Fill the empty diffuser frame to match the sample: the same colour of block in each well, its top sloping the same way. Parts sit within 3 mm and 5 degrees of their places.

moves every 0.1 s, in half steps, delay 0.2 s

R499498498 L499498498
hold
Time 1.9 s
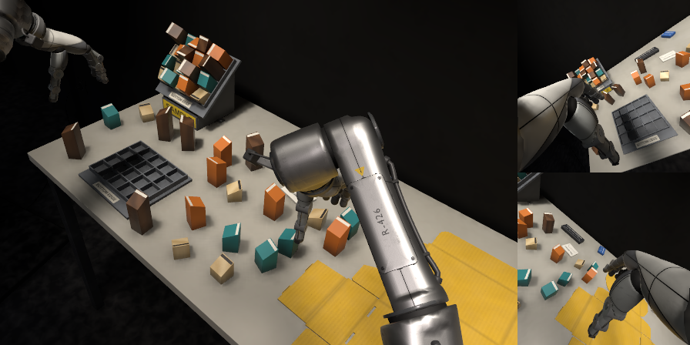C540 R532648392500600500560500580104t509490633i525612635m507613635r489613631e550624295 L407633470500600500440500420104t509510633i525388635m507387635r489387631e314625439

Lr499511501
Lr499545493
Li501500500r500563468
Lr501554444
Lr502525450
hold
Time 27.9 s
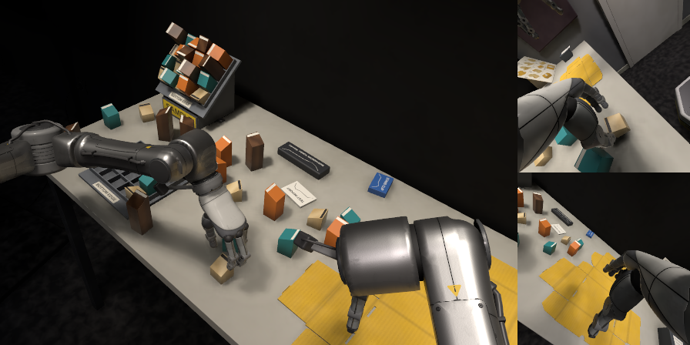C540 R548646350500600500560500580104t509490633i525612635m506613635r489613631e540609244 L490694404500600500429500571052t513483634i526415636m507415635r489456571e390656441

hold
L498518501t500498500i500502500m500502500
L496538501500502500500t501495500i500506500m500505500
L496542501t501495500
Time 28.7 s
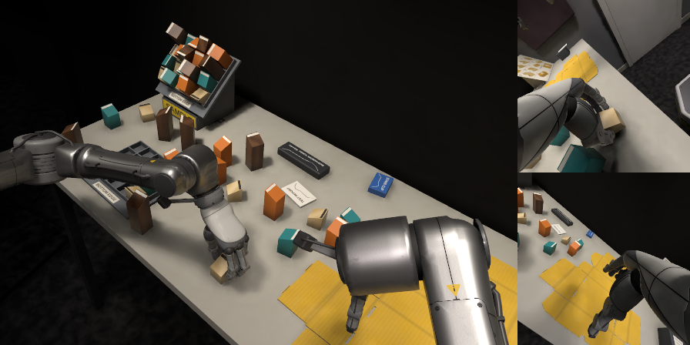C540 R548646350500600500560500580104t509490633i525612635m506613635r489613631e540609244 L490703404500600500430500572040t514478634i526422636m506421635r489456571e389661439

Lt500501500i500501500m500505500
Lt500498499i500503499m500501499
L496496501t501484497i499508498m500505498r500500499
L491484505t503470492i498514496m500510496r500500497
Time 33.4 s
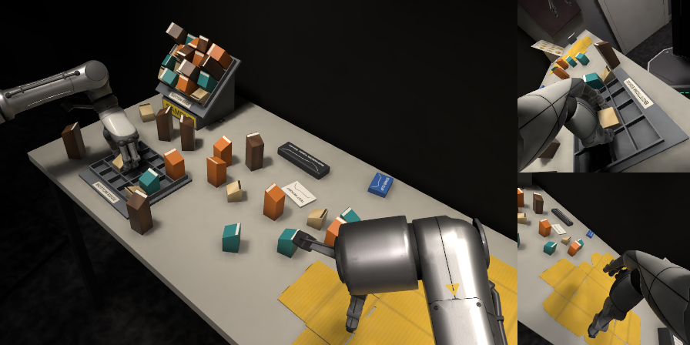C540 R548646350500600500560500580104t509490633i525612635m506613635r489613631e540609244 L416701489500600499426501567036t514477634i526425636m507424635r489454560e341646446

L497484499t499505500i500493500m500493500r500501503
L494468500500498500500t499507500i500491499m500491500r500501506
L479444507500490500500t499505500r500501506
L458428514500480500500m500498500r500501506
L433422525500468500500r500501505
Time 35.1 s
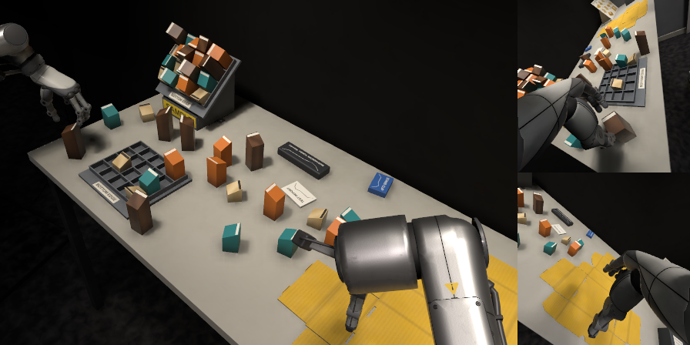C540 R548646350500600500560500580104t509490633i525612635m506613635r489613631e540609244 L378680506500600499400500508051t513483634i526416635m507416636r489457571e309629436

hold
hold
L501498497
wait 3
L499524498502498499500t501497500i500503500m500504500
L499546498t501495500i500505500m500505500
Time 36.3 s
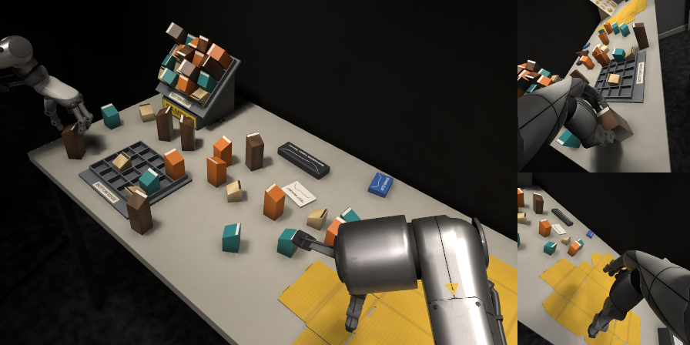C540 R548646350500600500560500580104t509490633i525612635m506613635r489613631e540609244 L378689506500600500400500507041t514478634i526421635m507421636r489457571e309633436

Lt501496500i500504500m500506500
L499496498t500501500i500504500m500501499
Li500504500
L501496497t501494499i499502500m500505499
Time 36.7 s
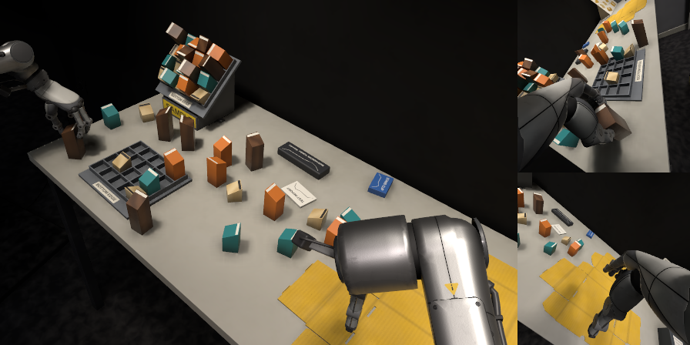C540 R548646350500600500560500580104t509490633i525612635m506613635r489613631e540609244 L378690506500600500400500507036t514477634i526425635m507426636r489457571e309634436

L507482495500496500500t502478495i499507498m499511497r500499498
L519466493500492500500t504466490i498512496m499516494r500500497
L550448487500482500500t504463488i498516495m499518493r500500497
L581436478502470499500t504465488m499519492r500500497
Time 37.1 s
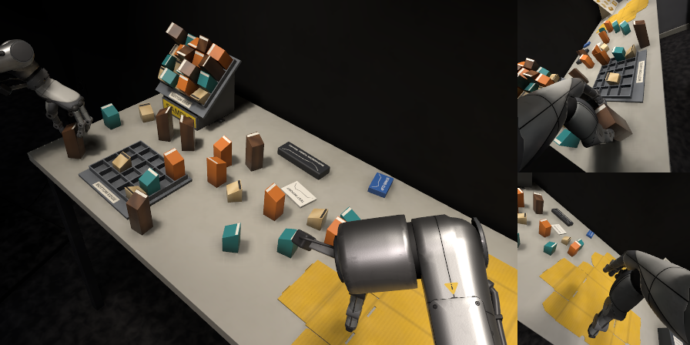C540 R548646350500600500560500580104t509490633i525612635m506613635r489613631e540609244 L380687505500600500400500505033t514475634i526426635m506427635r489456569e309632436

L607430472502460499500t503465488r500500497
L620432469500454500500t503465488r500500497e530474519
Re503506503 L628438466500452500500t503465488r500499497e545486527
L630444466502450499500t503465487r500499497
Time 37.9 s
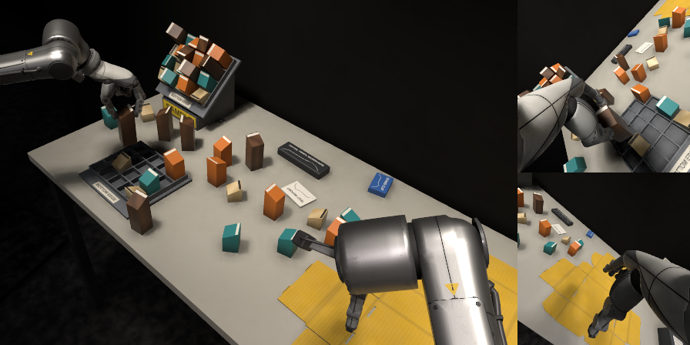C540 R548646350500600500560500580104t509490633i525612635m506613635r489613631e540609244 L428664494499600499417499444032t514475634i526427635m506427635r489455562e327628445

L573500479502472499500t502465488r500498499
L538514489502484499500t502465488
L513514495t502465488
Lt502465488
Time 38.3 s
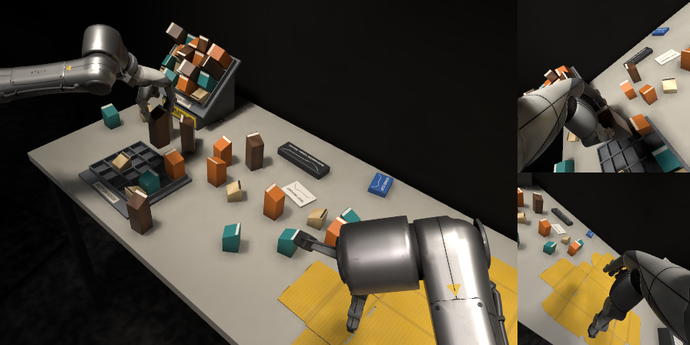C540 R548646350500600500560500580104t509490633i525612635m506613635r489613631e540609244 L445663489499600500431499427032t514475634i526427635m506427635r489453560e343632449

Lt502465488
Lt502465488
Lt502465488
Lt502465488
L496498499t502466488
Lt501466488
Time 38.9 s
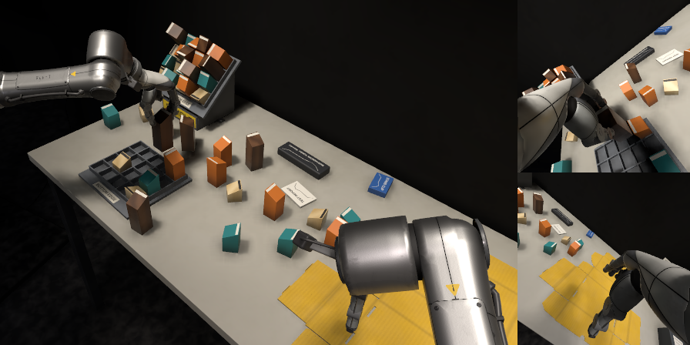C540 R548646350500600500560500580104t509490633i525612635m506613635r489613631e540609244 L446664489499600500432500427032t514475634i526427635m506427635r489453560e344632449

L496498499t501466488
Lt501465488
Lt501465488
Lt501466488
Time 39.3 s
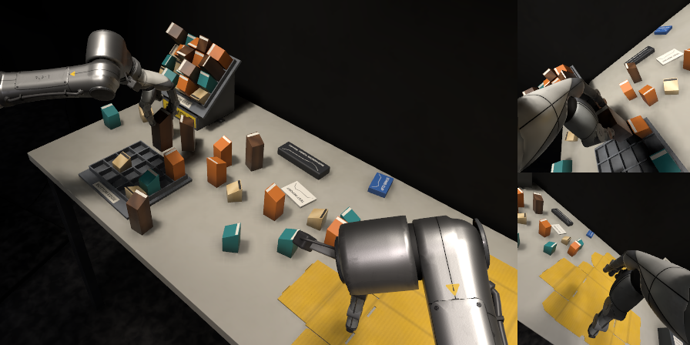C540 R548646350500600500560500580104t509490633i525612635m506613635r489613631e540609244 L446664489499600500432500427032t514475634i526427635m506427635r489453560e343632449

L497494499t501466488
L497488499501500497500t501466488
L497486499502500495500t501466488
L495490498502500495500t500466488
L495494498503500497500t500466488
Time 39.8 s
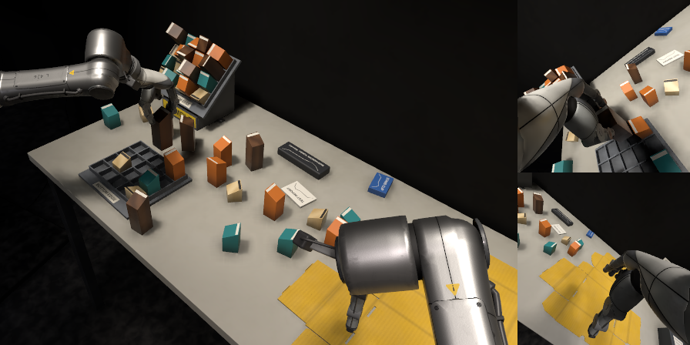C540 R548646350500600500560500580104t509490633i525612635m506613635r489613631e540609244 L446663489501600501432501427032t514475634i526427635m506427635r489453560e343632449

L497498499t500466488
Lt500466488m500520492
Lt500466488
Lt500466488
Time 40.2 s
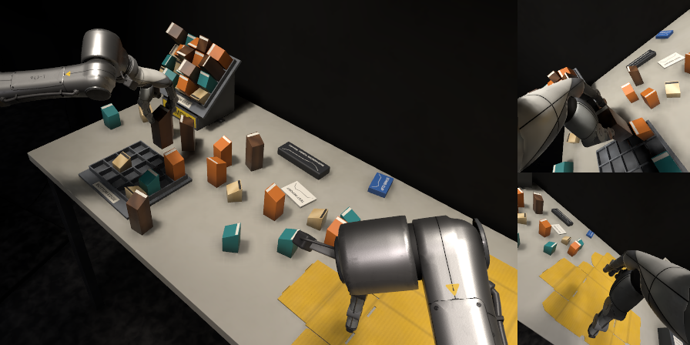C540 R548646350500600500560500580104t509490633i525612635m506613635r489613631e540609244 L445662490502600502432503427032t514475634i526427635m506427635r489453560e342632449

L497500499t500466488
L497506497t500466488
L497522497t499466488
L497542499t499466488
L498558501t499466488
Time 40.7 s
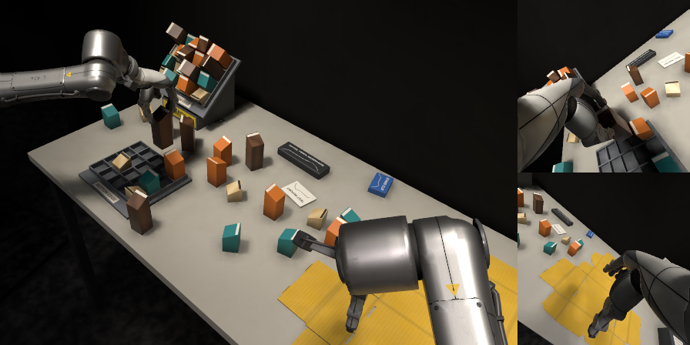C540 R548646350500600500560500580104t509490633i525612635m506613635r489613631e540609244 L445664489502600502432503427032t514475634i526427635m506427635r489453560e341634449

L497566499t499466488
L497558499t499466488e496526495
L497546499t499466488m500520491
L497530499t499466488
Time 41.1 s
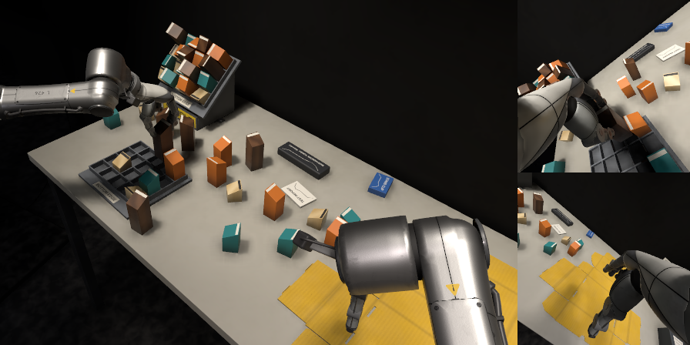C540 R548646350500600500560500580104t509490633i525612635m506613635r489613631e540609244 L445676489502600502432503427032t514475634i526427635m506427635r489453560e340640448

L497522499t499466488
L499516498t499466488
L499514498t499466488
L497514499t499466488
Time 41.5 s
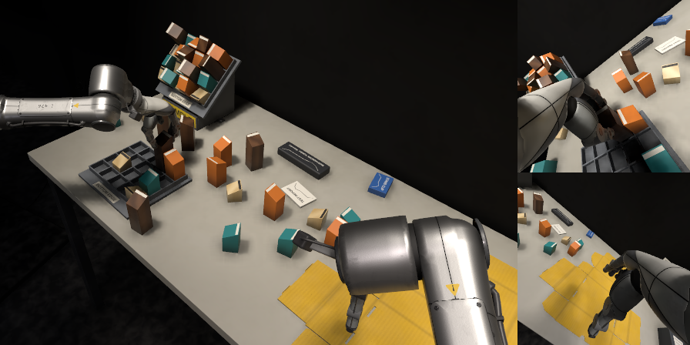C540 R548646350500600500560500580104t509490633i525612635m506613635r489613631e540609244 L445683489502600502432503427032t514475634i526427635m507427635r489453560e340643447

L497510499t499466488
L497506499t498466488
Lt498466488
Lt498466488
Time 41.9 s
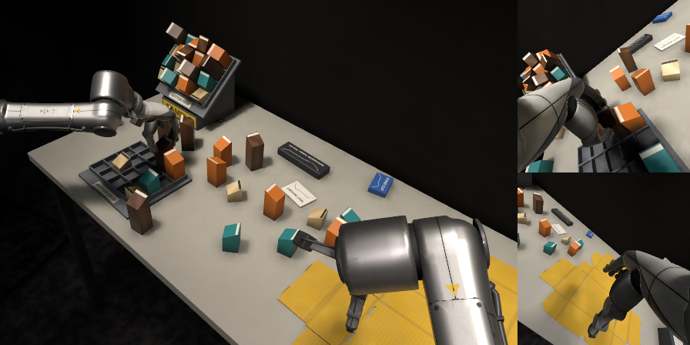C540 R548646350500600500560500580104t509490633i525612635m506613635r489613631e540609244 L445686489502600502432503427032t514475634i526427635m507427635r489453560e340644447

Lt498466488
Lt498466488
Lt498482495i499508498m500510496
L497500499t500499500i500501500m500501500
Lt500501500i500499500m500499500
Li500499500
Li500499500m500499500
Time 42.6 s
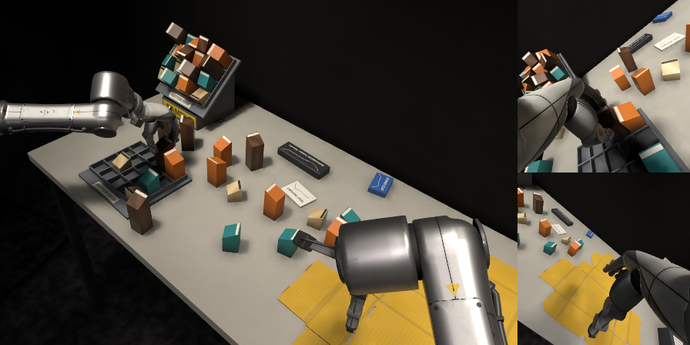C540 R548646350500600500560500580104t509490633i525612635m506613635r489613631e540609244 L445686489502600502432503427034t514477634i526426635m507426636r489453560e340644447

Lt500501500i500499500m500499500
L502490499t499504500i500495500m500495500
L508478497t499507500i500490500m500491500r500502505
L527466493m500491500r500503507
L559460488498500501500t500503500i500495500m500495500r500503507
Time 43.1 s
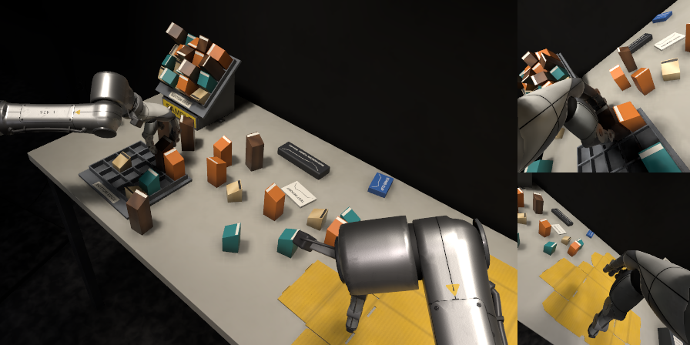C540 R548646350500600500560500580104t509490633i525612635m506613635r489613631e540609244 L446685489502600502432503427041t514480634i526422635m507422636r489453560e341644447

L593464483498498501500r500501506
L615478477499498503500
L617496477499498503500t500499500r500500503
L607514478e612506493
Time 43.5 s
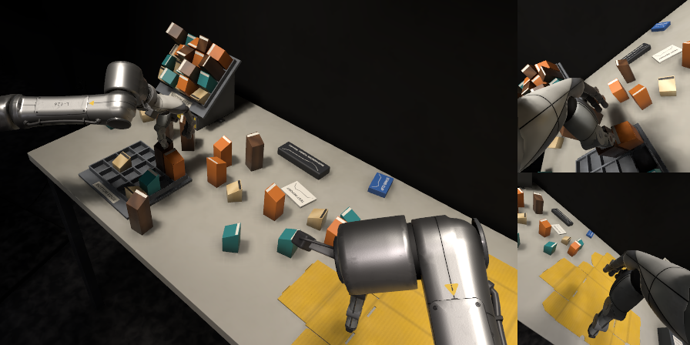C540 R548646350500600500560500580104t509490633i525612635m506613635r489613631e540609244 L460678487502600501432502427053t513484634i526415635m507415636r489457569e359643449

L577528484
L541530490502498499500
L514524497
hold
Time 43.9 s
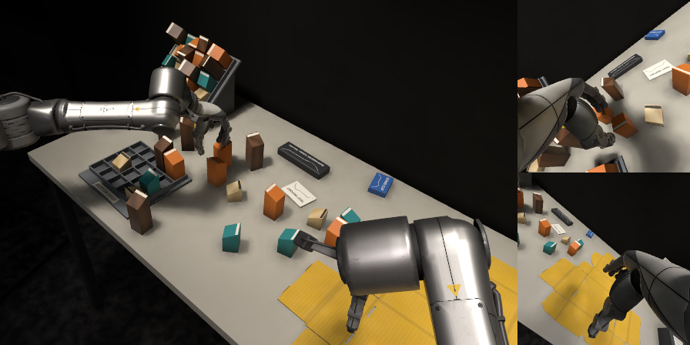C540 R548646350500600500560500580104t509490633i525612635m506613635r489613631e540609244 L481682483500600500433500426052t513483634i526415635m507415636r489457571e376644447

L497502499
hold
hold
L497524499500502500500t501497500i500503500m500504499
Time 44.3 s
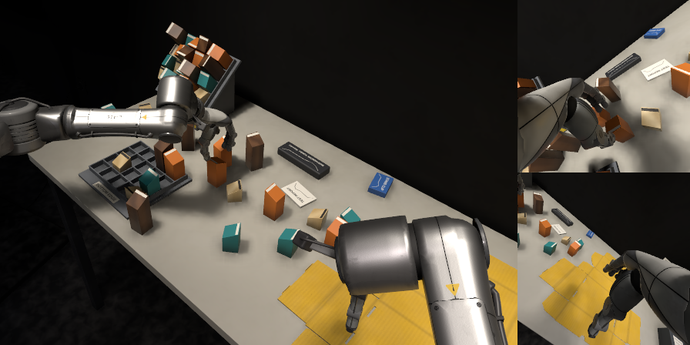C540 R548646350500600500560500580104t509490633i525612635m506613635r489613631e540609244 L482685483500600500433501426052t513483634i526415635m507415636r489457571e377645447

L496548499t501495500i500505500m500506499
L496552499498500501500
L496540499t501496500i500505500m500505500
L497522499t501496500i500505500m500504500
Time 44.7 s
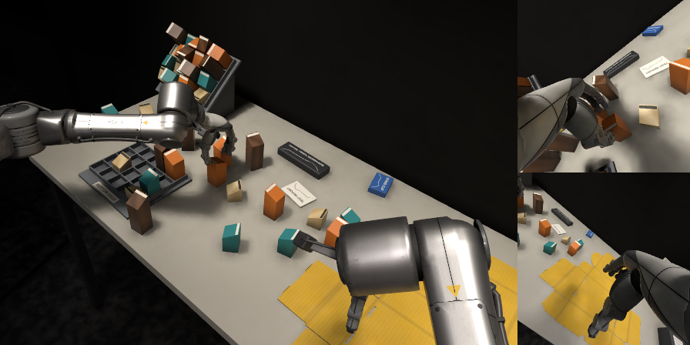C540 R548646350500600500560500580104t509490633i525612635m506613635r489613631e540609244 L482691482500600500433500426044t514480634i526419635m507419635r489457571e377650446

Li500505500m500504500
Lt501496500i500505500m500504500
Lt500501500i500505500m500504500
Lt500494499i499502500m500502500
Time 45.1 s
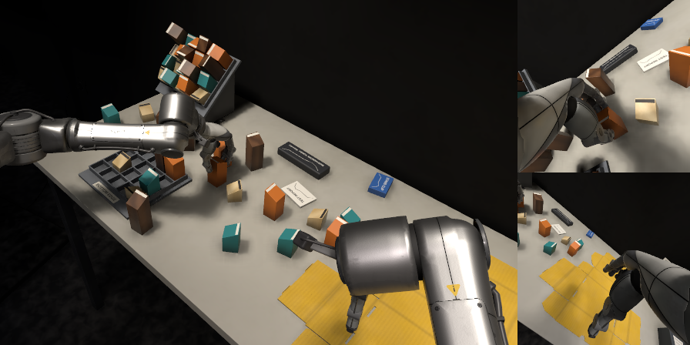C540 R548646350500600500560500580104t509490633i525612635m506613635r489613631e540609244 L482695482500600500433500426036t514477634i526424635m507424635r489457571e377651446

L496496499t502480495i498507498m500507497r500500497
L496484499t504466489i498513496m499512495
L496466501t504465488i498517495m499515494r500500497
L489438504t503465488i498518495m499517494r500500497
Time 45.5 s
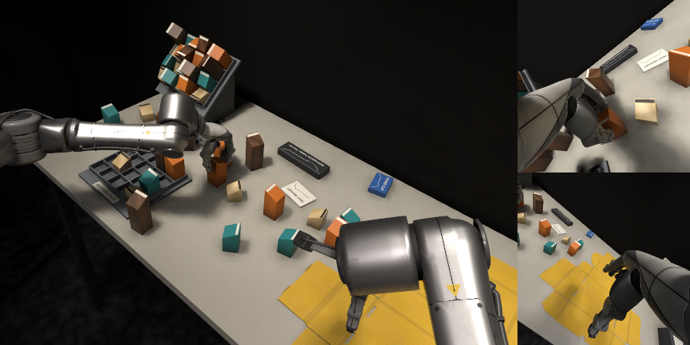C540 R548646350500600500560500580104t509490633i525612635m506613635r489613631e540609244 L481695482500600500433500426033t514475634i525425635m507425635r489457570e376651446

L477414506t503466488r500500497e488450515
L457396511t503466488r500500497e468440517
L436394518500502500500t503466488r500499497e453442516
L416406527t503466488r500499497e437450513
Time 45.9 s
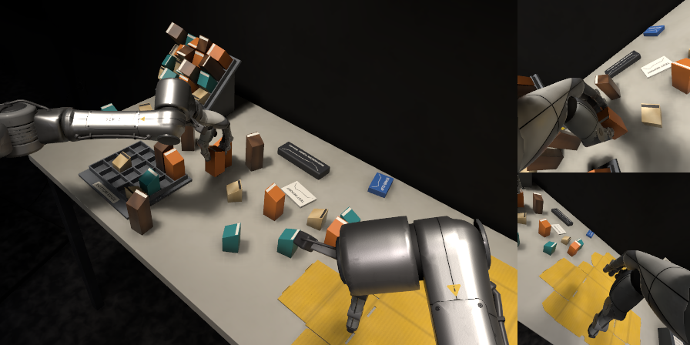C540 R548646350500600500560500580104t509490633i525612635m506613635r489613631e540609244 L479681483500600500433500426032t515474634i525426635m507426635r489457566e372642449

L401422532t503466488r500499497e425456509
L389442534t503466488r500499497e412466503
L383462536498502501500t503466488e406472497
L390488536t503466488r500499499
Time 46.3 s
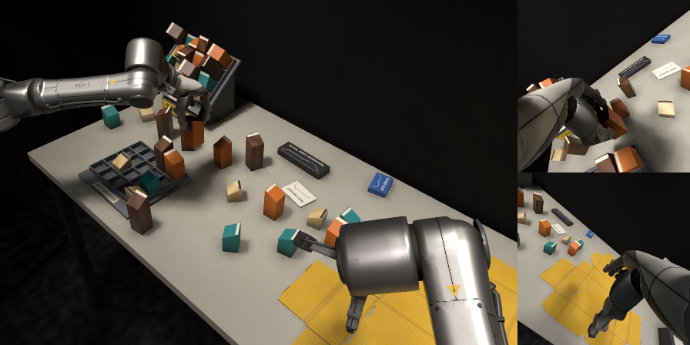C540 R548646350500600500560500580104t509490633i525612635m506613635r489613631e540609244 L461663489501600500432501427032t515474634i525426635m507426635r489455562e356632451

L405506531t503466488r500498499
L438522517t503466488
L469524509t502466488
L488516502t502466488
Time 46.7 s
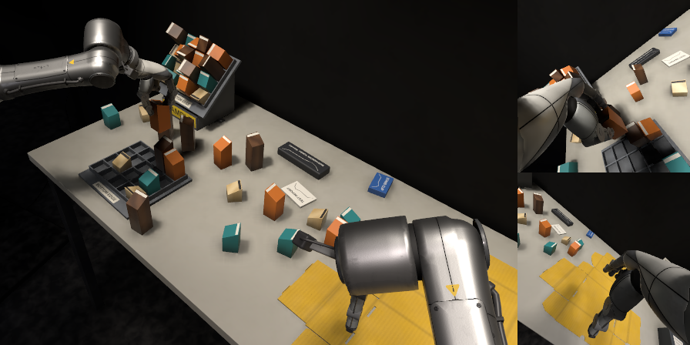C540 R548646350500600500560500580104t509490633i525612635m506613635r489613631e540609244 L440661496500600500431500427032t515474634i525426635m507426635r489453560e339631449

Lt502466488
Lt502466488
Lt502466488
Lt502466488
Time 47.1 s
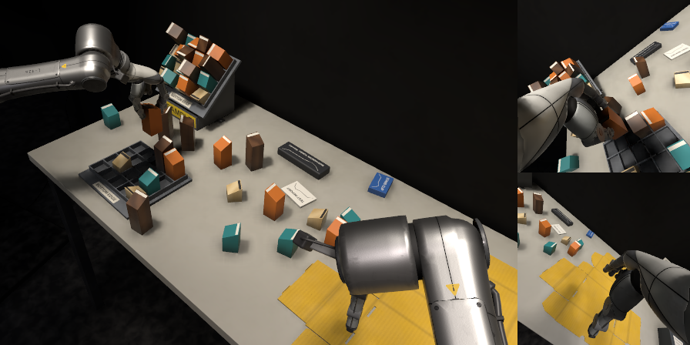C540 R548646350500600500560500580104t509490633i525612635m506613635r489613631e540609244 L438664497500600499431500427032t515474634i525426635m507426635r489453560e338632448

L499506496504502499500t502466488
L499516496506504498500t502466488
L497542497t502466488
L497566497t502466488
L499580498t502466488
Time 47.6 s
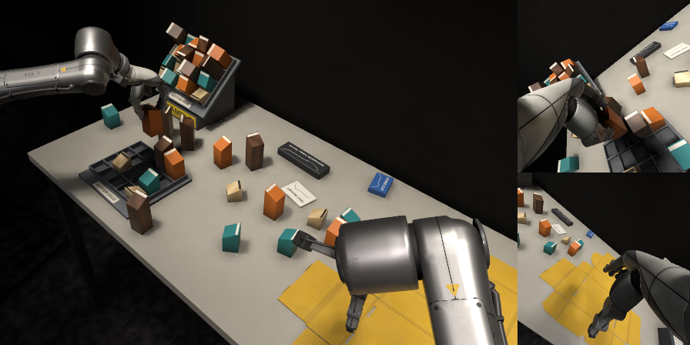C540 R548646350500600500560500580104t509490633i525612635m506613635r489613631e540609244 L438667497501600502430502428032t515474634i525426635m507426635r489453560e336634448

L499580498t502466488
L497566499t501466488
L497548499t501466488
L497530499t501466488
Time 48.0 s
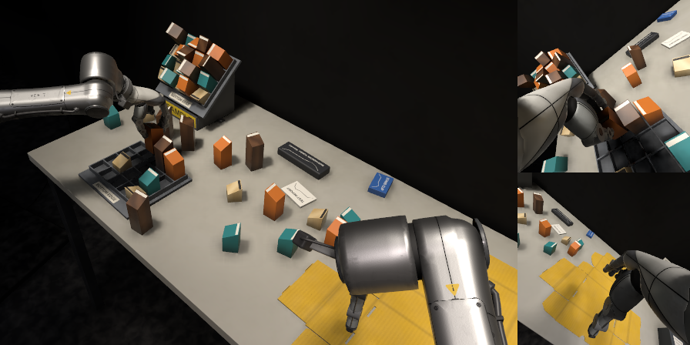C540 R548646350500600500560500580104t509490633i525612635m506613635r489613631e540609244 L438684496501600502430502428032t515474634i525426635m507426635r489453560e336643446

L499520498t501466488
L499514498t501466488
L497516499t501466488
L497512499t501466488
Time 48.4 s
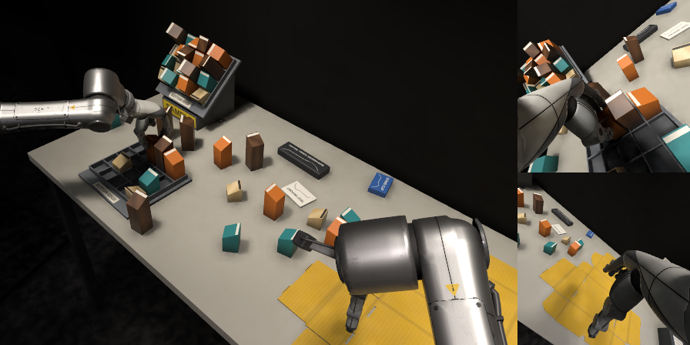C540 R548646350500600500560500580104t509490633i525612635m506613635r489613631e540609244 L438690496501600502430502428032t515474634i525426635m507426635r489453560e336646445

L497508499t501466488
L499502498t501466488
Lt501466488
Lt501466488
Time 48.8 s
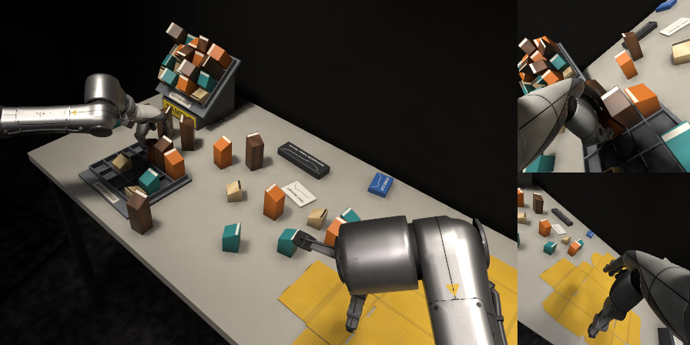C540 R548646350500600500560500580104t509490633i525612635m506613635r489613631e540609244 L438693496501600502430502428032t515474634i525426635m507426635r489453560e336648445

Lt500466488
Lt500466488
L497498499t500466488
Lt500482496i499509498m500509497
L497500499t500499500i500501500m500501500
Lt500501500i500499500m500499500
hold
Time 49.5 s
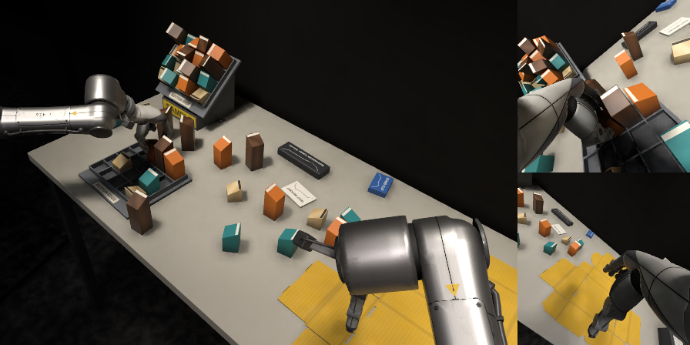C540 R548646350500600500560500580104t509490633i525612635m506613635r489613631e540609244 L438693496501600502430502428033t514475634i525426635m507426635r489453560e336648445

Lt500500499i500499500m500499500
L499498498i500499500m500499500
L499490498t499504500i500495500m500495500r500500501e503488503
L499476498t499508500i500492500m500492500r500502505e501482504
L501456497500498500500r500503507
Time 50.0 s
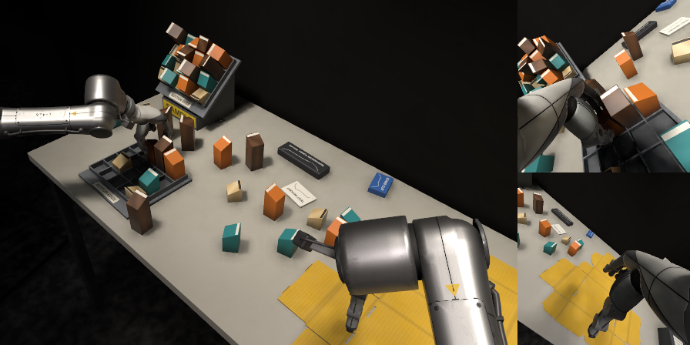C540 R548646350500600500560500580104t509490633i525612635m506613635r489613631e540609244 L438693496501600502430502428037t514477633i526423636m507423635r489453560e336647445

L508438493500494500500t499503500m500496500r500503507
L532432483500484500500r500501506
L564446465500470500500
L590468454498458501500r500500503
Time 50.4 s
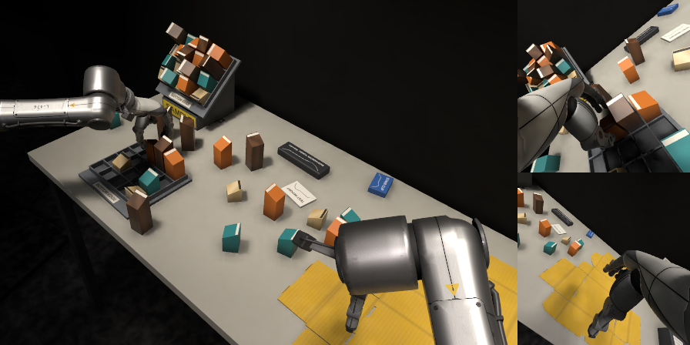C540 R548646350500600500560500580104t509490633i525612635m506613635r489613631e540609244 L439683496501600502433502426052t513484634i526416636m507416635r489456568e339642447

L606488446498452501500
L615506441500448500500e652522498
L614518439501446502500e658518486
L613528440501448502500
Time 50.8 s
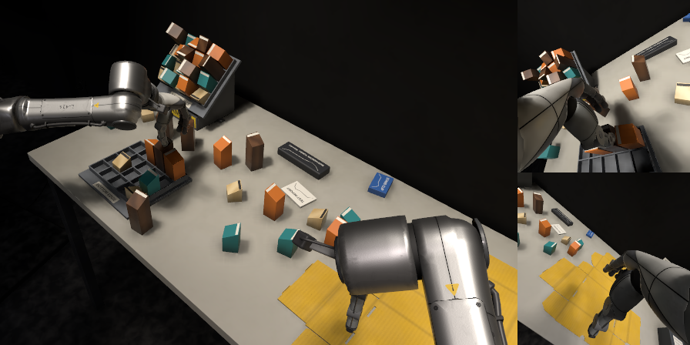C540 R548646350500600500560500580104t509490633i525612635m506613635r489613631e540609244 L459678486501600501458501409051t513483634i526416636m507416635r489456571e364646449

L609536443500448500500
L600546446500452500500
L587550453500458500500
L562548466503470501500
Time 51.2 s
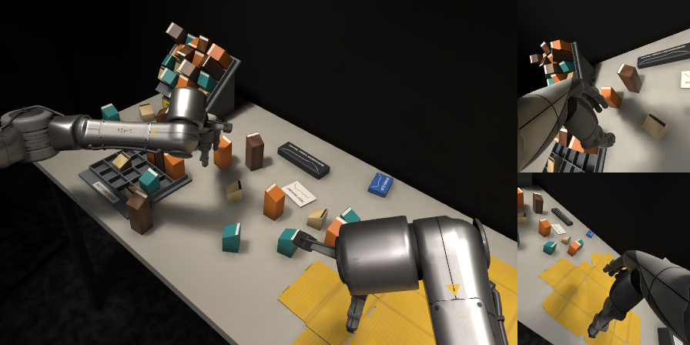C540 R548646350500600500560500580104t509490633i525612635m506613635r489613631e540609244 L483684474501600500496500400051t513483634i526416636m507416635r489456571e396650440

L533538478502484499500e552510467
L511524490502492499500e524504483
L501510497
hold
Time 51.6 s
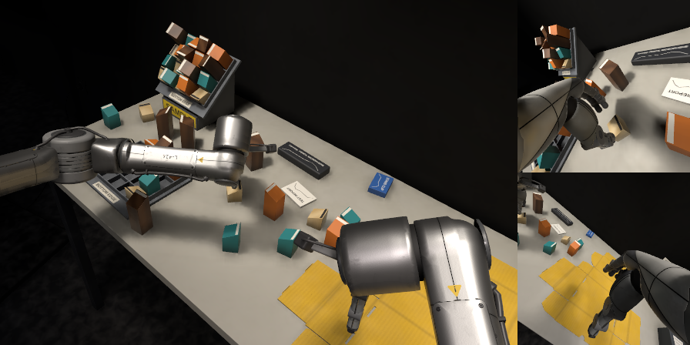C540 R548646350500600500560500580104t509490633i525612635m506613635r489613631e540609244 L494694468500600500515500401051t513483634i526416636m507416635r489456571e409652433

hold
hold
L498520501499502498500t501497500i500504500m500504500
L498540501t501495500i500505500m500505500
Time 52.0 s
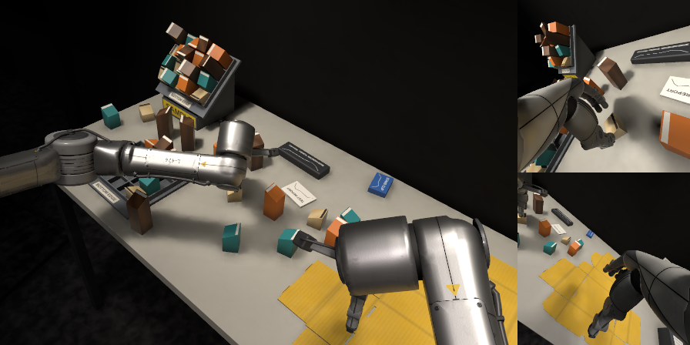C540 R548646350500600500560500580104t509490633i525612635m506613635r489613631e540609244 L495694467500600501516501401051t513483634i526416636m507416635r489456571e410653432

L496544499i500505500m500505500
L497534499t501496500i500506500m500505500
L497516499500500500500t501497500i500506500m500505500
Lt500497501i500506500m500505500
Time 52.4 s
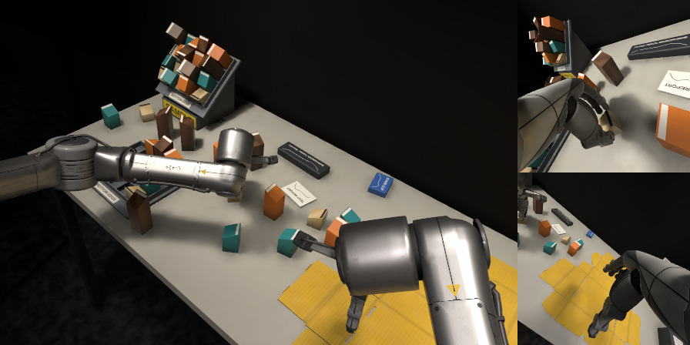C540 R548646350500600500560500580104t509490633i525612635m506613635r489613631e540609244 L495702468500600500515500401042t514479634i526421636m507421635r489456571e409657431

L496498499t501497501i500506500m500505500
Lt500501500i500501500m500505500
Lt501492498i499504499m500503499
L497496499t502477494i499510497m499508496r500500497
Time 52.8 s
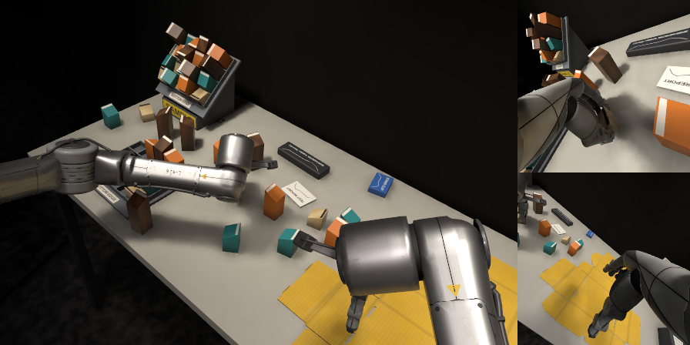C540 R548646350500600500560500580104t509490633i525612635m506613635r489613631e540609244 L495703468500600500515500401035t514478635i526427636m507426636r489456571e409657431

L496482499t504465489i498516495m499513494
L489462499500502500500t504464488i498517494m499516493r500500497
L465436502500510500500t504464488i498519494m500517494r500500497e462474532
L436416503500522500500t503465488r500500497
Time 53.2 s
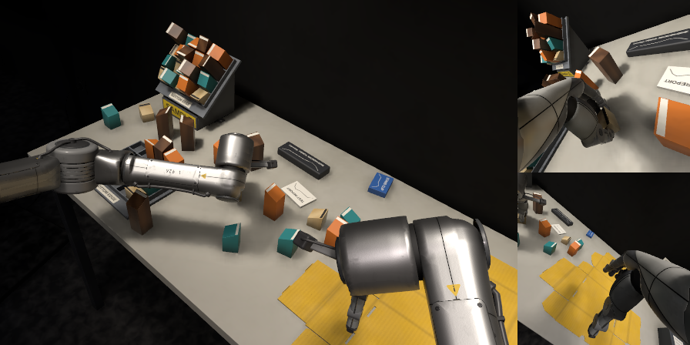C540 R548646350500600500560500580104t509490633i525612635m506613635r489613631e540609244 L494701468500600500515500401032t514475634i526427636m507427635r489456569e408656432

L401418507498532501500t503465488r500500497
L378432508498538501500t504464487r500499497
L363450509498544501500t504464487r500499497e340484547
L359464509498546501500t504464488m498517493r500499497e331480533
